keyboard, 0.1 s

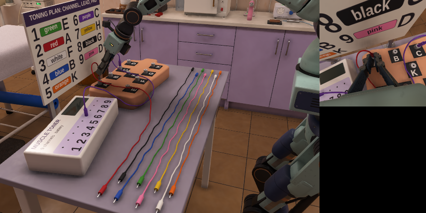R -241 418 1053, -53 82 20, 35 0 93, 11. Base. Camera 549, 0 49 87, 100 1 0

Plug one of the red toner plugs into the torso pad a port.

> f1 x5
